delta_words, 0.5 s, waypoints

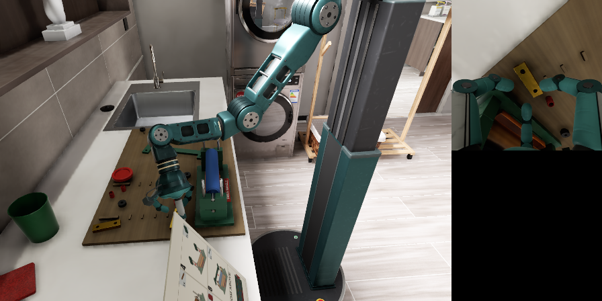R -161 624 592, 0 100 0, -43 0 90, 47, tips 0 -32 136, 28 16 137, -27 16 136. Base. Camera 672, -1 56 83, 100 2 0

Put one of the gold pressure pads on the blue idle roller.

R right 1 down 38 near 2 ccw 1 open 1t500500500i500500500m500500500 B500500500
